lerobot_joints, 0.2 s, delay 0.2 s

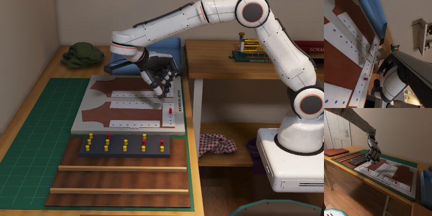R joints 5 30 83 -77 127 47, 517 -156 99, -51 13 -85, -25 -97 0, 10, tips 24 45 154, 25 89 157, 9 62 105, -14 57 94, -30 55 85. Torso joints 347. Base. Camera 547 1293 785, -1 -89 -46, -100 0 1
{"j1.pos": 5.2, "j2.pos": 30.3, "j3.pos": 83.0, "j4.pos": -77.5, "j5.pos": 126.6, "j6.pos": 47.1, "grip.pos": 7, "thumb_x.pos": 24.4, "thumb_y.pos": 44.5, "thumb_z.pos": 154.5, "index_x.pos": 24.9, "index_y.pos": 88.9, "index_z.pos": 156.9, "middle_x.pos": 9.2, "middle_y.pos": 61.8, "middle_z.pos": 104.8, "ring_x.pos": -13.9, "ring_y.pos": 57.3, "ring_z.pos": 94.3, "little_x.pos": -30.5, "little_y.pos": 55.0, "little_z.pos": 85.0, "t1.pos": 346.5, "forward.pos": 0.0, "left.pos": 0.0, "turn_left.pos": 0.0}

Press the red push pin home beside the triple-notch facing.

{"j1.pos": 5.2, "j2.pos": 29.2, "j3.pos": 83.8, "j4.pos": -76.8, "j5.pos": 125.5, "j6.pos": 48.3, "grip.pos": 7, "thumb_x.pos": 24.1, "thumb_y.pos": 44.5, "thumb_z.pos": 154.5, "index_x.pos": 24.9, "index_y.pos": 88.6, "index_z.pos": 156.7, "middle_x.pos": 9.1, "middle_y.pos": 62.0, "middle_z.pos": 105.0, "ring_x.pos": -13.9, "ring_y.pos": 57.5, "ring_z.pos": 94.2, "little_x.pos": -30.2, "little_y.pos": 55.0, "little_z.pos": 85.1, "t1.pos": 346.5, "forward.pos": 0.0, "left.pos": 0.0, "turn_left.pos": 0.0}
